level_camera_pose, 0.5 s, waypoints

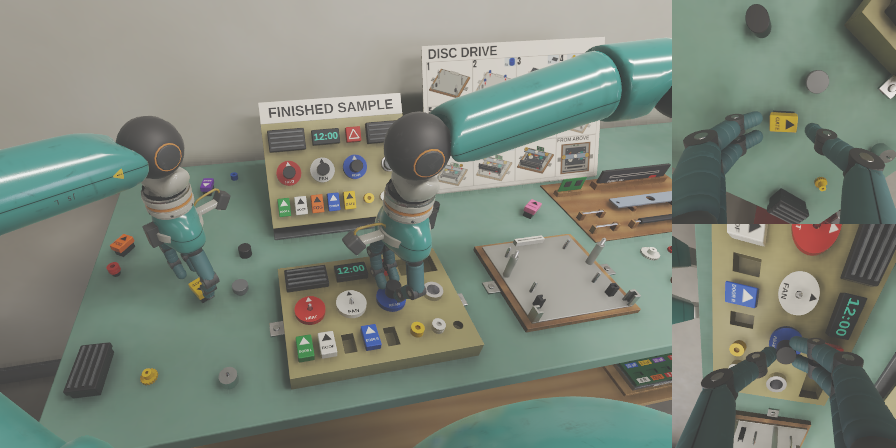R 92 450 368, 1 100 1, -45 0 90, 14, tips 0 -16 145, 12 14 147, -12 16 147. L -211 474 398, 0 100 0, 70 0 -71, 46, tips 0 32 146, 12 -31 147, -12 -31 146. Base. Camera 1319, 1 67 74, 100 -1 0
R523613342501600501455500590014t500500500i500500500m500500500 L447619349500600500570500429046t500500500i500500500m500500500 B500500500

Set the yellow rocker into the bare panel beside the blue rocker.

R523614342501600501455500590000t500501499i500500499m500499499 L447622350500600500570500429036t500494500i500505500m500505500
